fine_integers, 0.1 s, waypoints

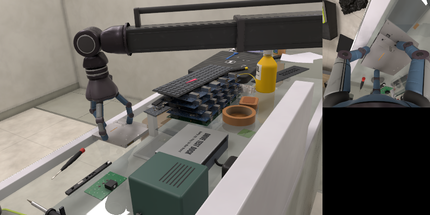R 511 -798 18, -2 6 -100, -1 100 6, 83, tips 0 -25 147, 48 33 147, -55 34 144. Camera 1038 -216 400, -74 -54 -40, -57 82 -7
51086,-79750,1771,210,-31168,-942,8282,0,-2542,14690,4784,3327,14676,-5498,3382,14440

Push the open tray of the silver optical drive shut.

51077,-79949,1511,221,-31189,-561,6782,0,-336,13594,2931,2244,14711,-3572,2518,14579
